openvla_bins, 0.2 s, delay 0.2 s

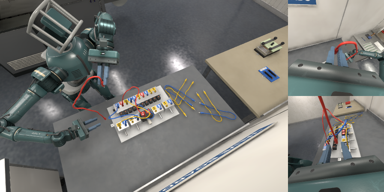R -281 156 880, 75 -32 58, 60 70 -39, 32. L -165 -56 590, -9 99 7, -99 -10 3, 11. Base. Camera 1955, 1 -50 -87

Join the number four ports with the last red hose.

140 123 137 128 128 128 75 128 128 128 128 128 128 1 128 128 128
